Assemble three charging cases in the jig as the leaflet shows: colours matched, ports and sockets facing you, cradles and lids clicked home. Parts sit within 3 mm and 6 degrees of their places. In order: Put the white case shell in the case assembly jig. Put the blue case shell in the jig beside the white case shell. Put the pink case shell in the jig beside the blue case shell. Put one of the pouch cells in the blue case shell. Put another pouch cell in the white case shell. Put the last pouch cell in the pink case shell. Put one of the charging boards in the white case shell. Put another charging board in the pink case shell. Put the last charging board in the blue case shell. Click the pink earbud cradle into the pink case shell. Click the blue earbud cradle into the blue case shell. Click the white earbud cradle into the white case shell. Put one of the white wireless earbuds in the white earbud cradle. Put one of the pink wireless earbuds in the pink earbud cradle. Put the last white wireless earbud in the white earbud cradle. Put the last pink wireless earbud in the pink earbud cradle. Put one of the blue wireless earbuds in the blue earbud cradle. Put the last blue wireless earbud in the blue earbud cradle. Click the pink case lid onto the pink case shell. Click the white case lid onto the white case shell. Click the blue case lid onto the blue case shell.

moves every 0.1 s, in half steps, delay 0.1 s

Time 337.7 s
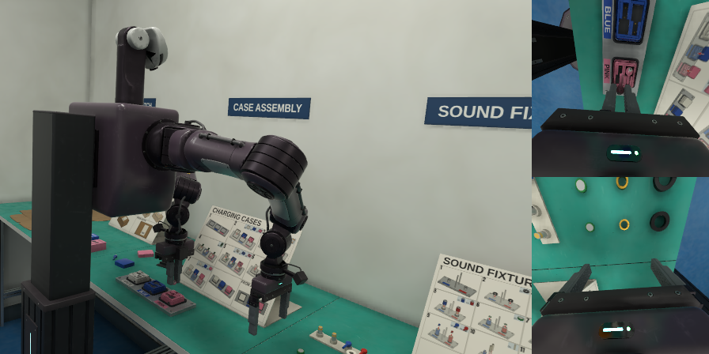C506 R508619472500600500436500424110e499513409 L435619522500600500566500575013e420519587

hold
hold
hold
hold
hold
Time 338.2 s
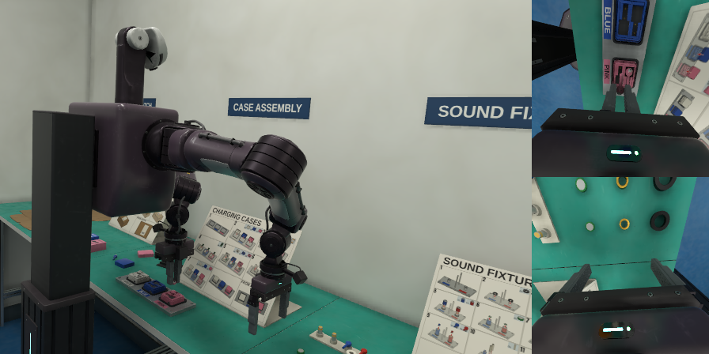C506 R508619472500600500436500423110e499513409 L435619522500600500566500575013e420519587

hold
L496510498
L497522497
L499530496500502500500
L497532497
L496528498
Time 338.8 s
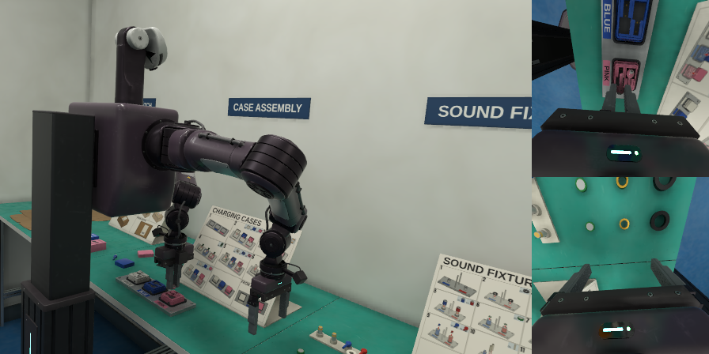C506 R507619473500600500436500423110e499513409 L435623521500600500566500575013e421522586

L497522500
L497516500
L497510500500500500504
L500504500
hold
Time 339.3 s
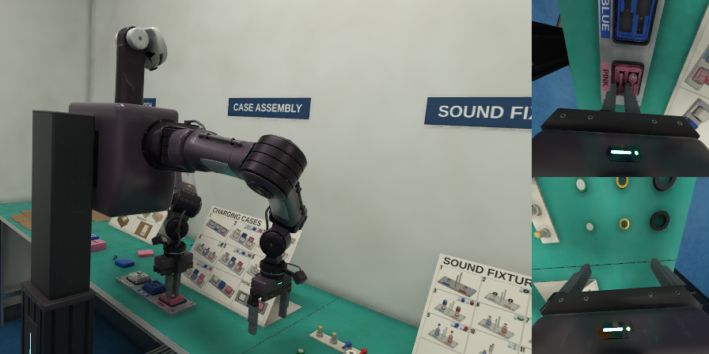C506 R507619473500600500436500423110e499513409 L434629521500600500566500575013e421526585

L497500500
hold
hold
hold
hold
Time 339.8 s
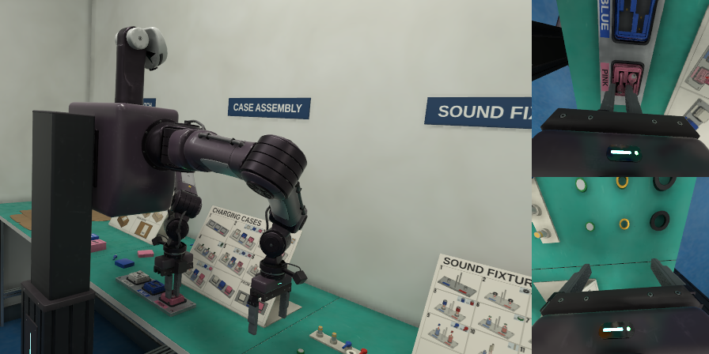C506 R507619473500600500436500423110e499513409 L435629521500600500566500575018e421526585

hold
hold
L496500501
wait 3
L498490501
L497478503500500500508
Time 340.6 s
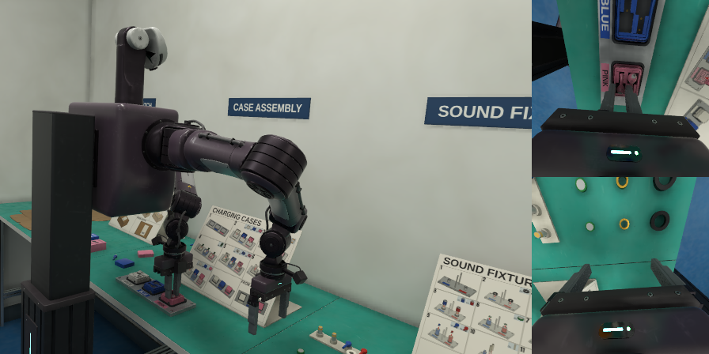C506 R507619473500600500436500423110e499513409 L434629521500600500566500575017e421526585

L489464509500498500500
L477456520500492500500
L459462544500478500500
L437474568500464500500
L425486584500452500500
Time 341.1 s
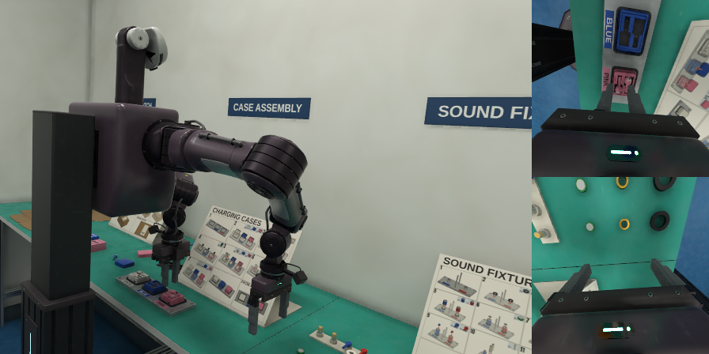C506 R508619472500600500436500423110e499513409 L430620527500600500560500580025e416520592

L419494590500440500500
L417498591500432500500
L416500589500426500500
L418500588500422500500e329474538
L419500590500420500500
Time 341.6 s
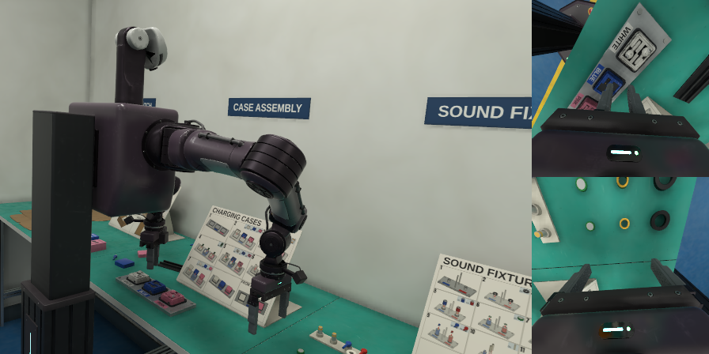C506 R507619473500600500436500423110e499513409 L408618551500600500505500600025e380516612

L422500590501420502500
L420502588501420502500
L420500588500420500500
L421500585500420500500
L421500585500422500500
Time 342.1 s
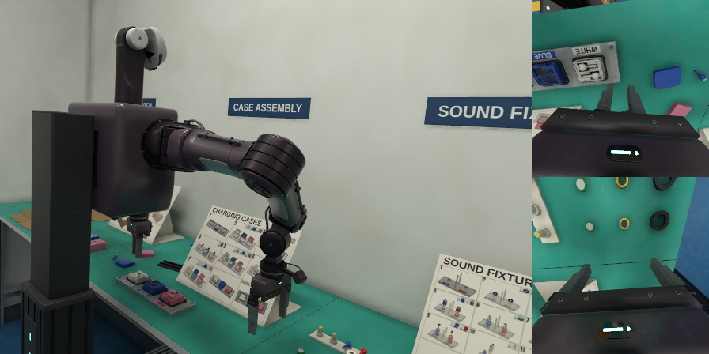C506 R507619473500600500436500423110e499513409 L386618576500600500433501574025e327511604

L419498590501424502500e403514410
L417496594501428502500e436504426
L417498591501434502500
L427504580501446502500
L442510567500460500500
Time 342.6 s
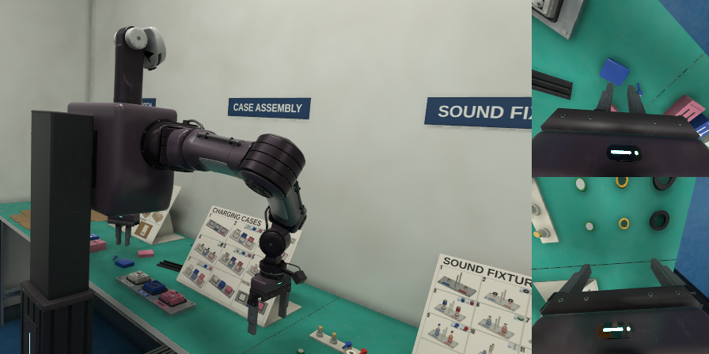C506 R507619473500600500436500423110e500513409 L363618601500600500401500512025e302514580

L457518548500474500500
L473524529501484502500
L486520512501492502500
L495512504
hold
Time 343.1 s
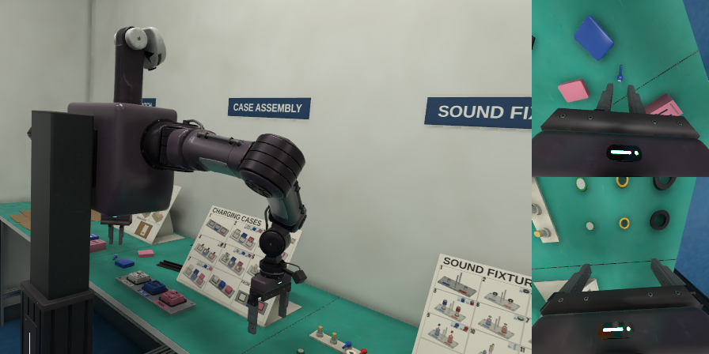C506 R507619473500600500436500423110e499513409 L353623613500600499401500488025e301513579

L500500497
hold
hold
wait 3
L502498496
hold
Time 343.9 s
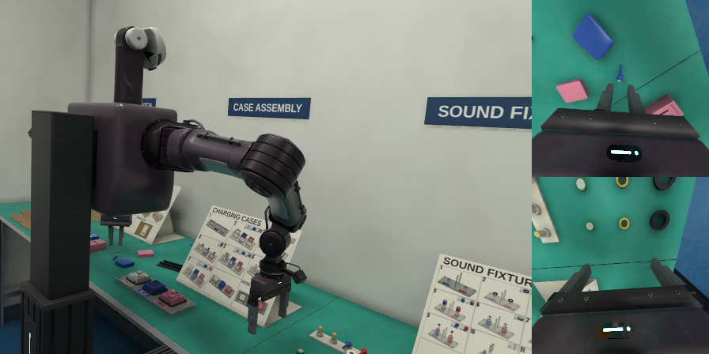C506 R507619473500600500436500423110e499513409 L353624613500600500401500488025e301513580

hold
L499512498500498500500
L500526497500496500500
L499534496
L500538497502498499500
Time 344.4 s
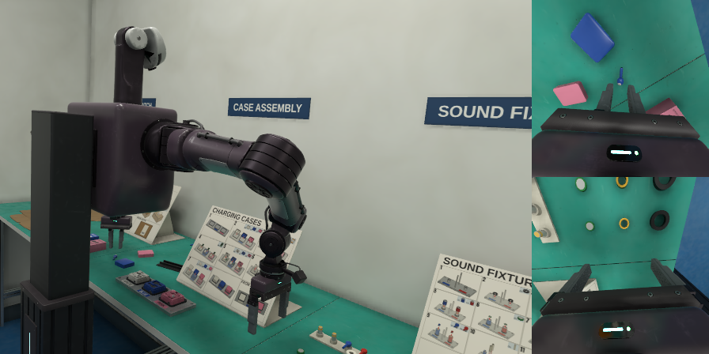C506 R507619473500600500436500423110e499513409 L353628613500600500401500486025e302513581

L499536496
L499528498
L499518498
L500512500
hold
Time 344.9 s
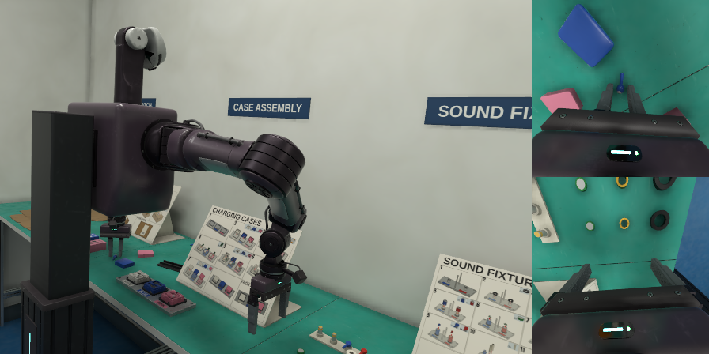C506 R507619473500600500436500423110e499513409 L353636613500600500401500485025e306514586

hold
L499498498500500500486
hold
hold
hold
hold
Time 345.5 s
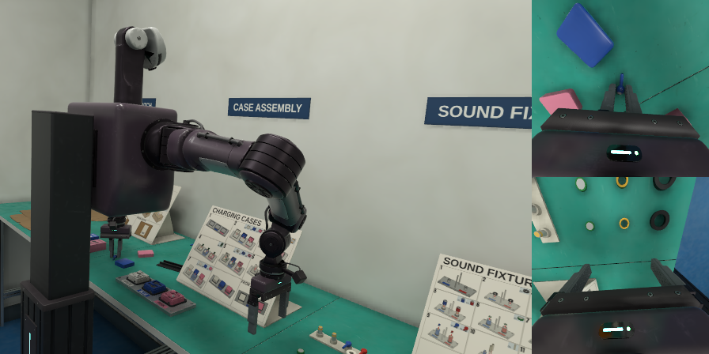C506 R507619473500600500436500423110e499513409 L353636613500600500401500485014e307514587

hold
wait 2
L500490497
L500476497
L505456493
L515442484
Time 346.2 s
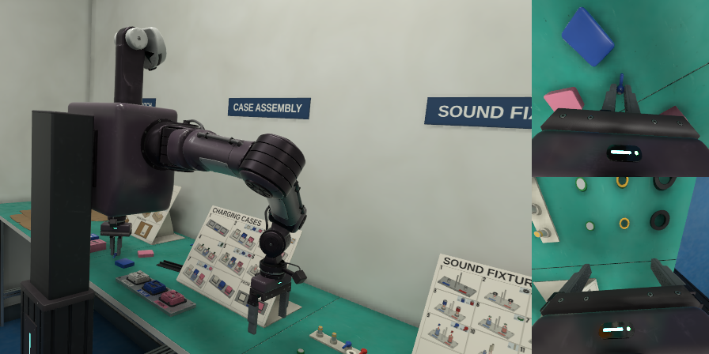C506 R507619473500600500436500423110e499513409 L354633612500600500401500485013e306513585

L537440463
L558448442500496500500
L574462427500488500500
L585474421498480501500
L586486417498474501500
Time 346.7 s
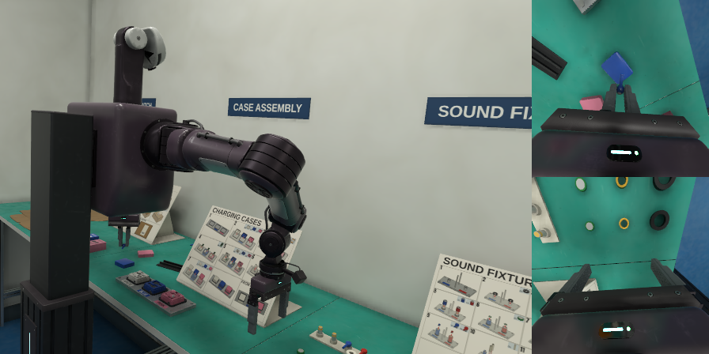C506 R507619473500600500436500423110e499513409 L369619598500600500402500479013e304513584

L585494415500470500500
L587498414500466500500
L587498414500462500500
L582496412499460498500
L579490407499462498500e653528550
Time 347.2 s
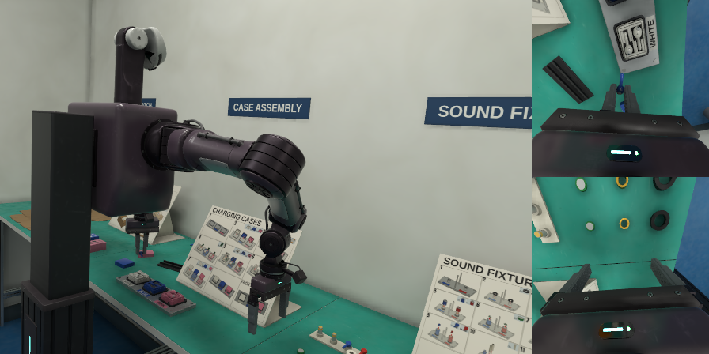C506 R507619473500600500436500423110e499513409 L393618575500600500413500450013e330518605

L570486404500466500500e666528532
L565484404500468500500e665530510
L556490412499474498500e654510493
L544500429499482498500e633492482
L529510454500488500500e595490481
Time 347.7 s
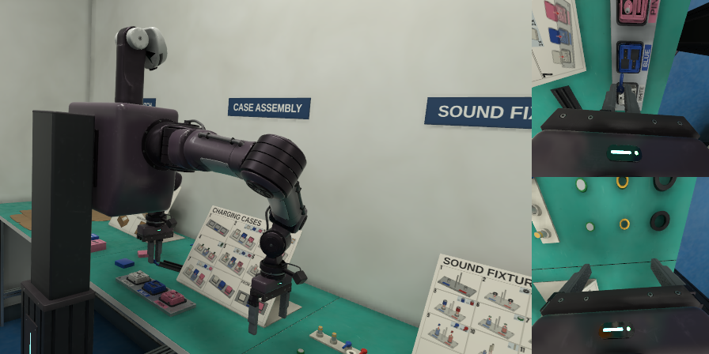C506 R508619472500600500436500423110e499513409 L412615550500600500431500428013e374524612

L515518471500492500500e553502485
L505518488
L499510496
L497504500
hold
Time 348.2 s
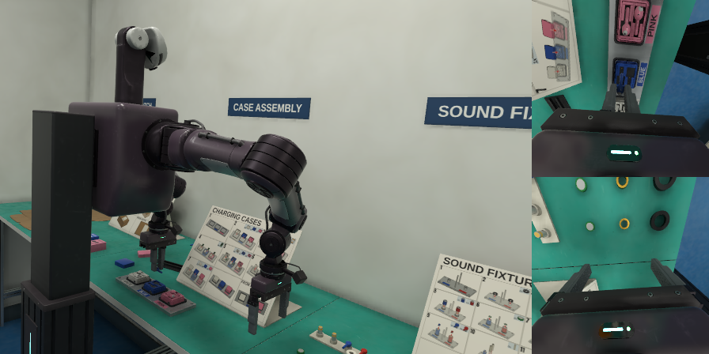C506 R507619473500600500436500423110e499513409 L415618545500600500435500424013e388525608

hold
hold
hold
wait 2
L496500501
hold
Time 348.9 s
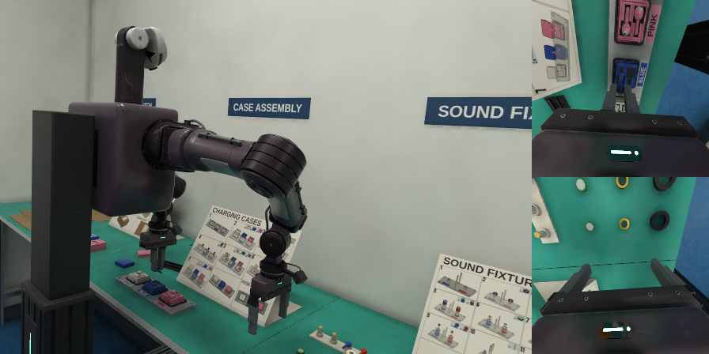C506 R507619473500600500436500423110e499513409 L415619545500600500434500424013e388525608

hold
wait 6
L497510500
L494522500500498500500
L494528500
L496530501
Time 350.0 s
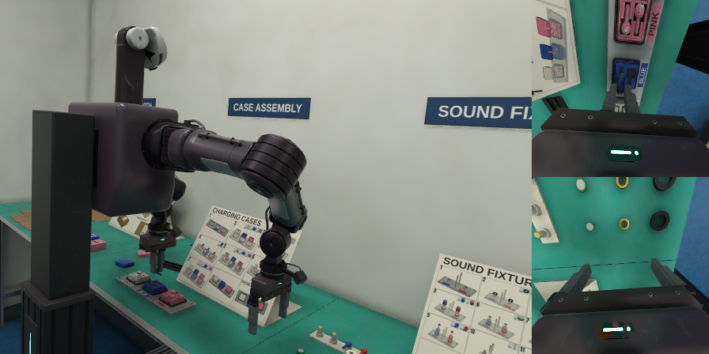C506 R507619473500600500436500423110e499513409 L415621545500600500435500424013e387526608

L496528501
L497524500
L499518498
L497510500500500500504
L497504500
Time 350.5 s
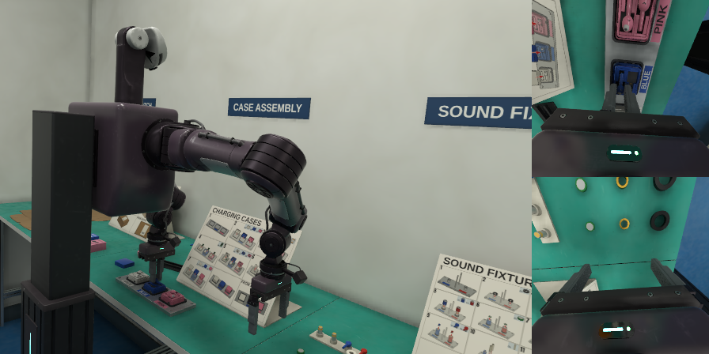C506 R507619473500600500436500423110e499513409 L415629545500600500435500424013e386531607

hold
hold
hold
hold
L498490501
L498478501499500498508
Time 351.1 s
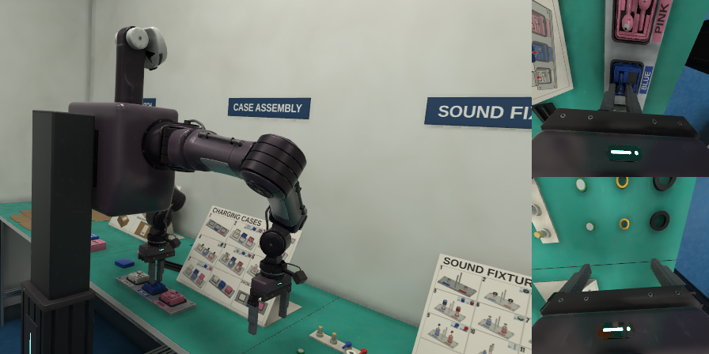C506 R507619473500600500436500423110e499513409 L415629545500600500435500424017e386531607

L499466511499498498500
L500458527500496500500
L501462552499488498500e450454522
L502474581497480497500
L504484602496472495500
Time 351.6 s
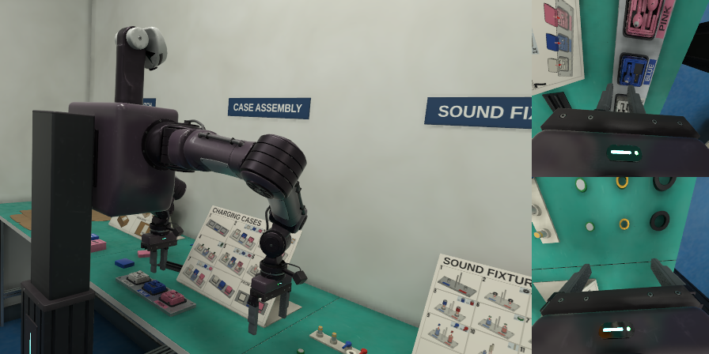C506 R508619472500600500436500423110e499513409 L415620551501600499439500421025e379523611

L507492614498464494500
L506496617498460494500
L506498617496456493500
L508500618498452491500e437486491
L509502620501450492500e457488493
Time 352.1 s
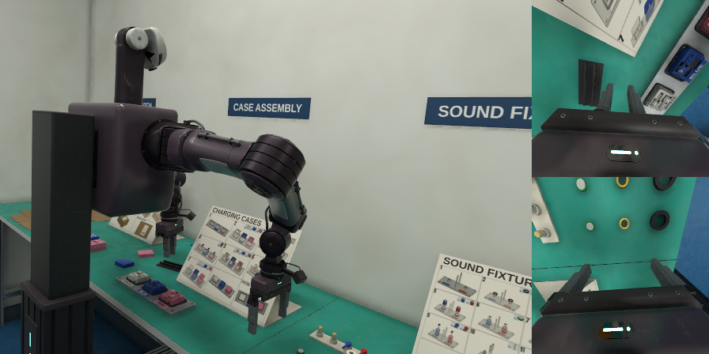C506 R507619473500600500436500423110e499513409 L417618583507600497470499405025e352517612

L509500620501448492500e465496493
L508500618501448489500e478500493
L508500618502448490500
L507498621502448490500
L506498619503448492500
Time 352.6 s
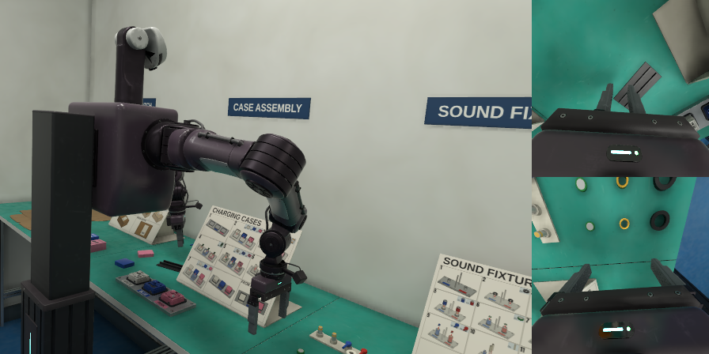C506 R507619473500600500436500423110e499513409 L420618617516599503519500402025e343515610

L507496621506450492500
L506496619506452492500
L506496619506454492500e536504508
L508496618505460493500e548506509
L505500612506464495500e556514509
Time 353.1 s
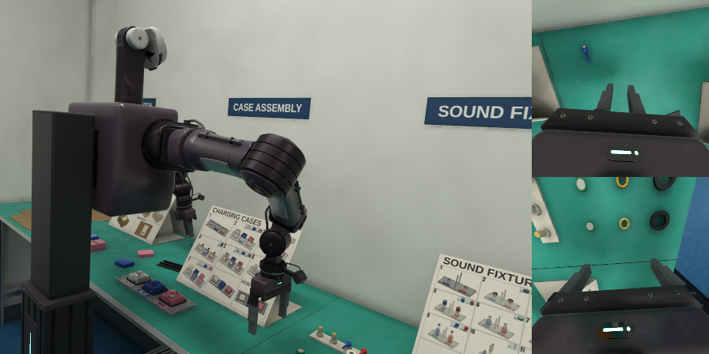C506 R507619473500600500436500423110e499513409 L422618651519597515563500422025e348517611

L504506595506472498500e558516505
L503512577504480499500e561518503
L501518550503486497500
L498520528503492497500
L498516513
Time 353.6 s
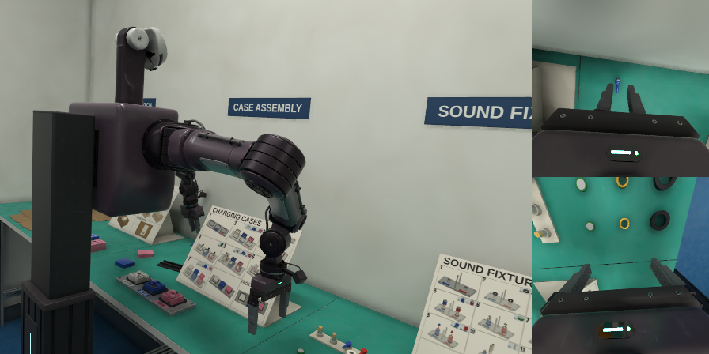C506 R507619473500600500436500423110e499513408 L423621675518596522580499440025e362521613

L500508503
L499504498
L497500497500498500500
hold
hold
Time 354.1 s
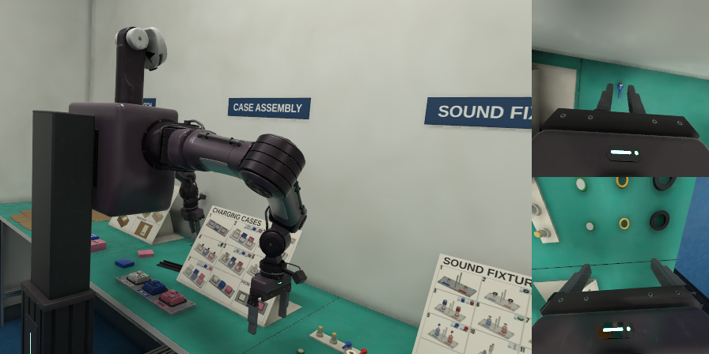C506 R507619473500600500436500423110e499513408 L423623677518596523581500441025e364523612

hold
hold
L499498498
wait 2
L500510497
L500524497
L500534497
L500538497
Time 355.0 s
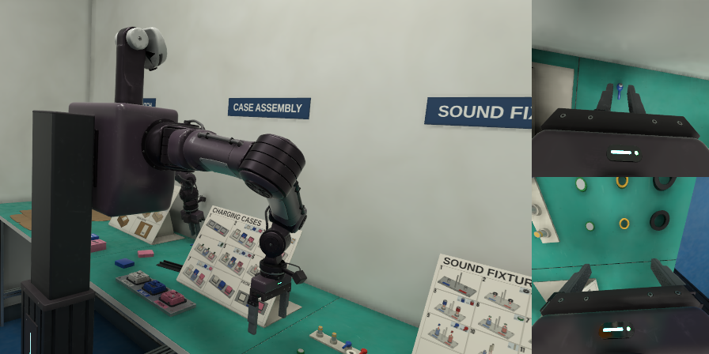C506 R507619473500600500436500423110e499513408 L423627677518596523581500441025e365525612

L499534498
L497528497
L497518500
L497512497
hold
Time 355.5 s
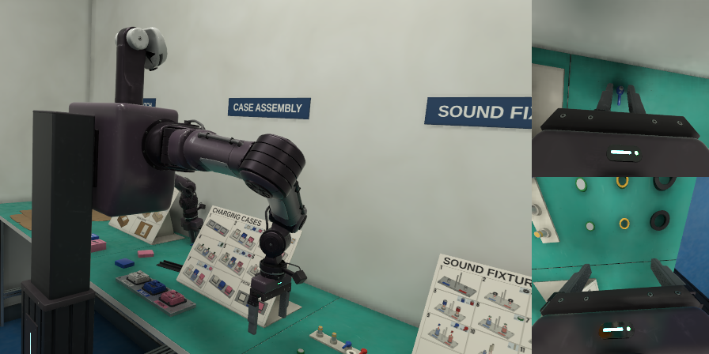C506 R507619473500600500436500423110e499513408 L424635677518596523581500441025e369530611

hold
L497498500501500502486
hold
L499498498500500500500
hold
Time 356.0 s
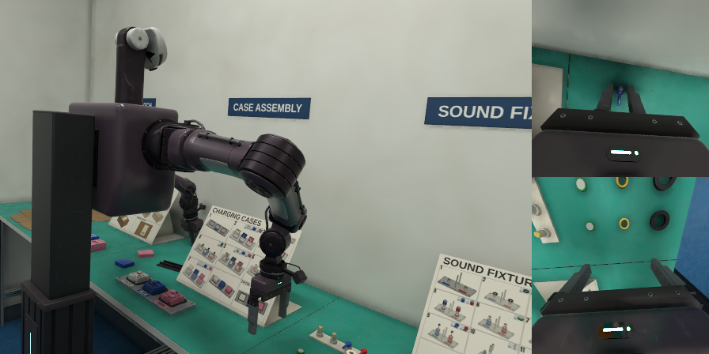C506 R507619473500600500436500423110e499513408 L423636677517596524581500441025e370531611

hold
hold
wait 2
L499488498
L497474497
L498454491500502500500
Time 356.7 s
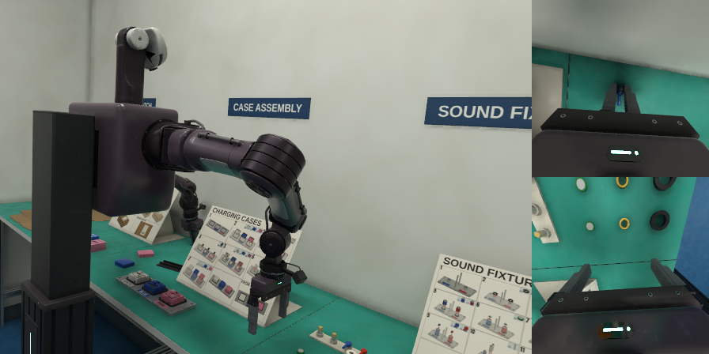C506 R507619473500600500436500423110e499513408 L424635677517596524581500441013e369530611

L497438479500506500500e463460509
L495434451500514500500e443452507
L493442422500524500500e430456502
L490460394500530500500
L491474380499536498500
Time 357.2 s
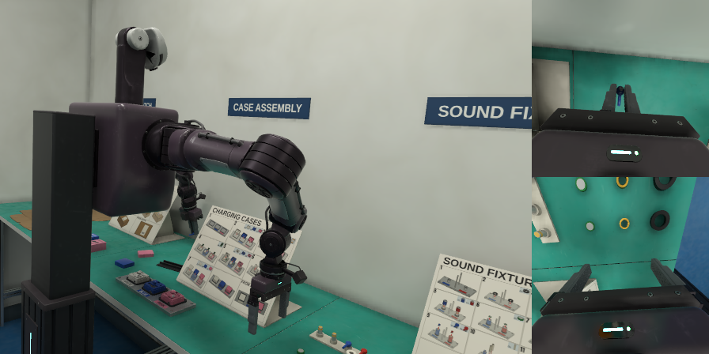C506 R507619473500600500436500423110e499513408 L423620666519596522574501433013e355519612

L491486375497542500500
L492492372498546501500
L492496372500548500500
L492496372499550498500e465490488
L489496372497550500500
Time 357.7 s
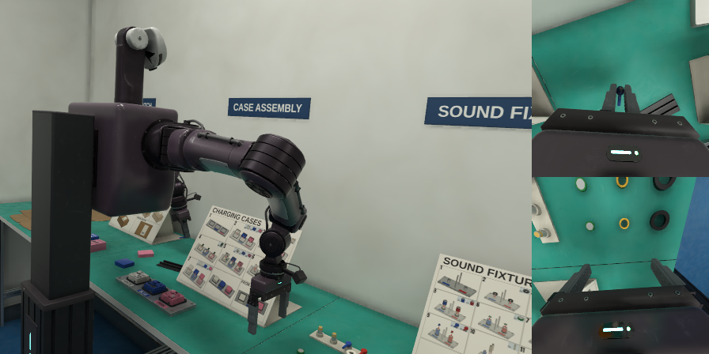C506 R507619473500600500436500423110e499513409 L421616632526596513542501409013e337516608

L489494372498552501500
L489496372500552500500
L489496372499552498500
L487494373498550501500
L487492373498550501500e515502508
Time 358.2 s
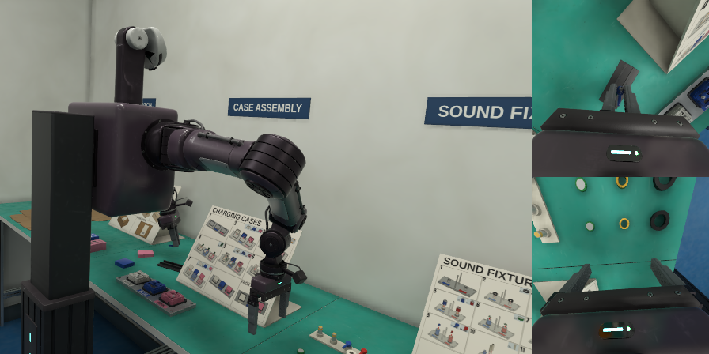C506 R507619473500600500436500423110e499513409 L418615596529596498493500400013e331516605

L489492375499548498500e525502510
L489492375499544498500e537506515
L487494376500540500500
L487496379500536500500
L487502394500528500500
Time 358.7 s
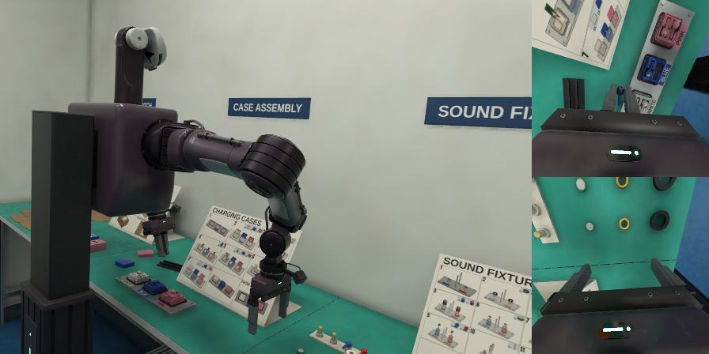C506 R507619473500600500436500423110e499513409 L415613561525596486451500413013e339518609

L489508414500522500500
L493516440498514501500
L495522464497508500500
L497518484499504498500
L496510495
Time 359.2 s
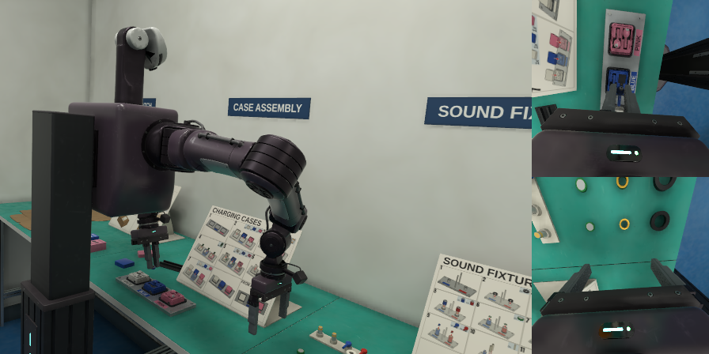C506 R508619473500600500436500423110e499513409 L414616540522596481435500424013e355526611

L497504500
hold
hold
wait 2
L497500503
hold
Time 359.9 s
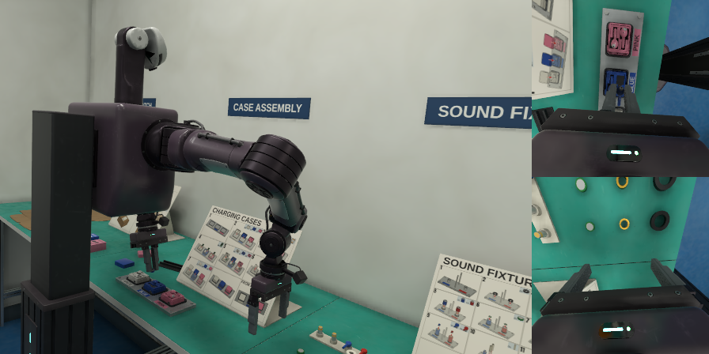C506 R507619473500600500436500423110e499513409 L413618540522596481435500424013e355527611

hold
hold
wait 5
L505510493e523504499
L511522485500502500500
L512530487
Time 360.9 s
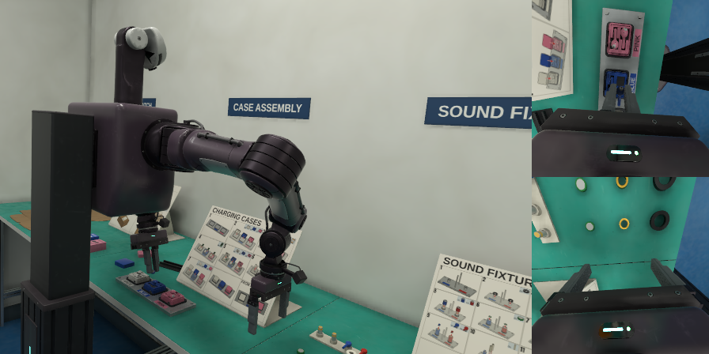C506 R507619473500600500436500423110e499513409 L414619539522596481435500424013e357527611

L509532489
L503530495
L497524497
L497516500
L498510501500500500504
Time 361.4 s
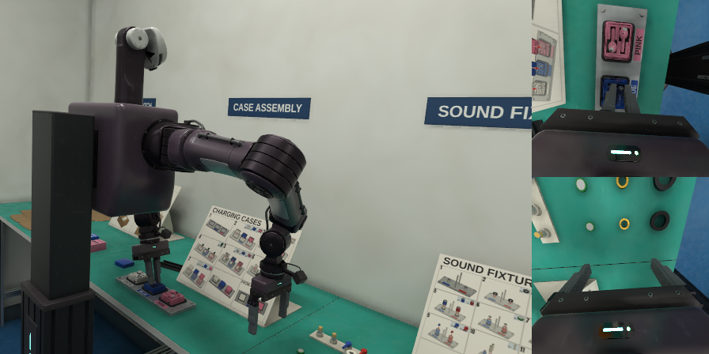C506 R507619473500600500436500423110e499513409 L416627537522596480434500425013e361533610

hold
L499500498
hold
L497500500
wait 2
L497490500
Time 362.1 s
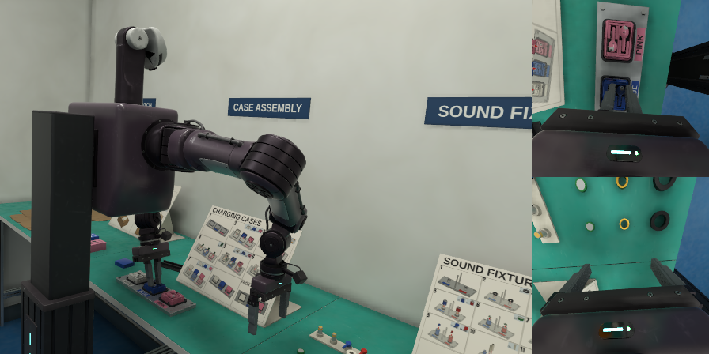C506 R507619473500600500436500423110e499513409 L416628537522596481434500425017e361534610

L496476501502500499540
L494462511502500499540
L487456527501502502540
L475464556503504503540e447448506
L465478584504508505540e419444499
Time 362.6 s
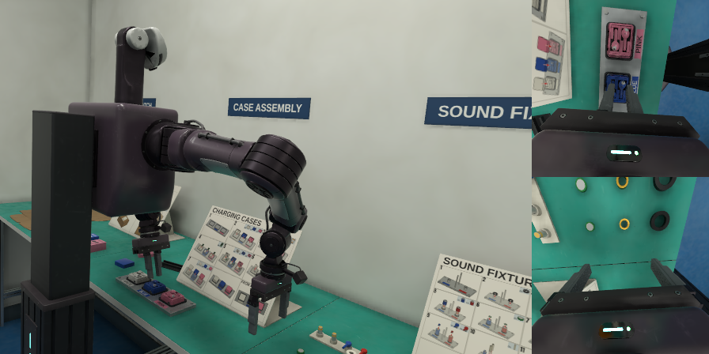C506 R508619472500600500436500423110e499513409 L415621540521596481434500425027e358529611

L455490600505512506532e404450488
L451498612507514508500e409458481
L450500616508516509500e424468476
L451502617509518508500e437478473
L453502616512518508500e452482478
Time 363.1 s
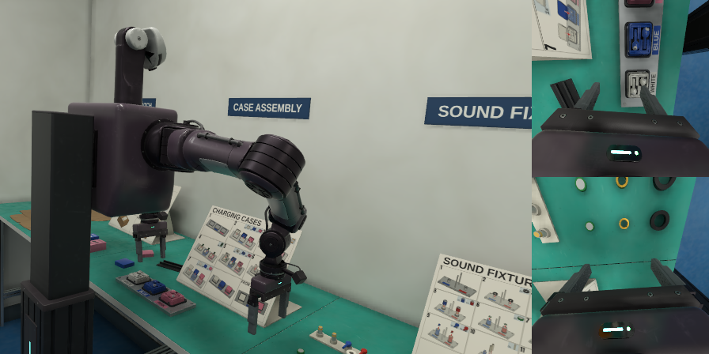C506 R507619473500600500436500423110e499513409 L403618568513598484425500433074e334516607

L451502617512518508500
L451500617511518509500
L451498614511516509500
L453496616511516506500
L454498612510516505500
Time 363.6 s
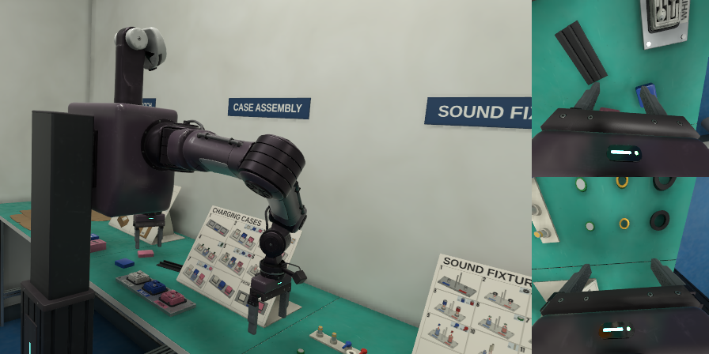C506 R507619473500600500436500423110e499513409 L390618601504600493415499447074e323513601

L459504596508512503500
L468512579508508503500
L479520552505506503500
L488524529
L494518511503500500500
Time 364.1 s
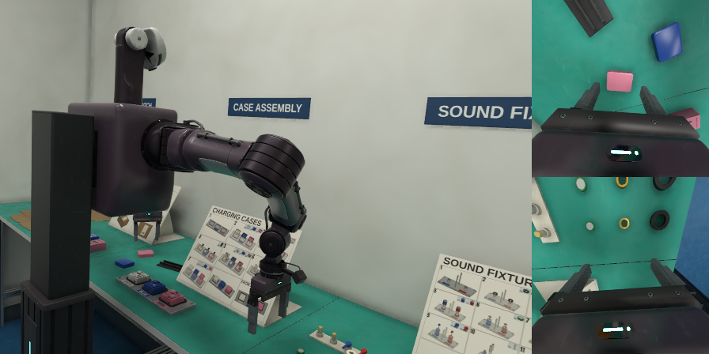C506 R507619473500600500436500423110e499513409 L380621625500600499410500456074e322513601

L498510501
hold
hold
hold
hold
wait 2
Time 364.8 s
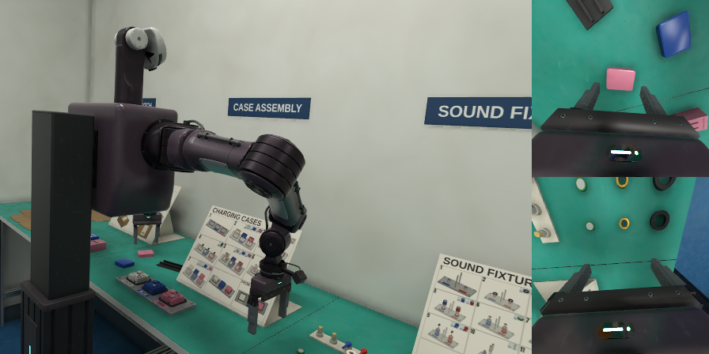C506 R507619473500600500436500423110e499513409 L380624627500600500410500456074e323513601

L500498497
hold
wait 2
L499512498
L499526498
L499534498
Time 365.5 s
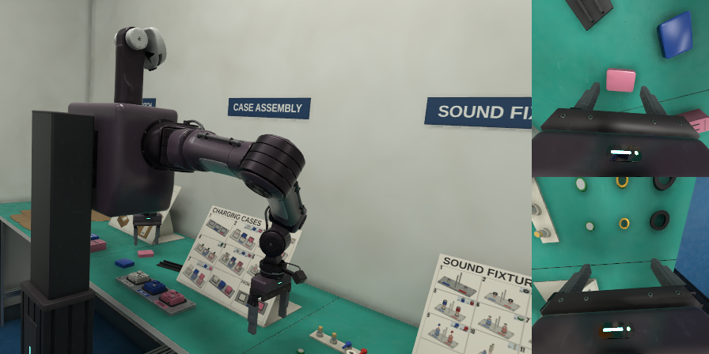C506 R507619473500600500436500423110e499513409 L380626627500600500410500456074e324514602

L499538498
L499534498
L497528497
L499520498
L499512498
